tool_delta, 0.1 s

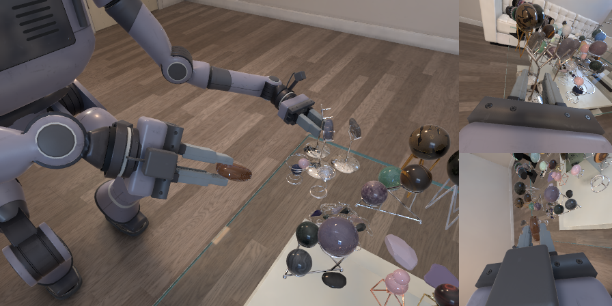R -25 313 326, 86 46 22, -28 78 -55, 20. L 233 522 693, 60 18 -78, -78 -8 -62, 31. Camera 596, -2 66 76, 100 3 0

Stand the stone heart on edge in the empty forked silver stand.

R500500500500500500480 L500500503500500500500
